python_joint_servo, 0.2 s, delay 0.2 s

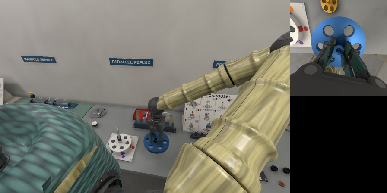R joints 119 34 44 130 -88 -53 -86, 534 -110 168, -1 -1 -100, -14 -99 1, 25. Torso joints 747. Base. Camera 24 -238 789, 79 29 -54, 32 -95 -4
arm.servo_j([2.076, 0.589, 0.764, 2.275, -1.540, -0.934, -1.498])
arm.gripper.move(0.025)
torso.move(0.747)
base.move(0.000, 0.000, 0.000)

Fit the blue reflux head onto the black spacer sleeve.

arm.servo_j([2.115, 0.468, 0.896, 2.259, -1.401, -0.974, -1.421])
arm.gripper.move(0.012)
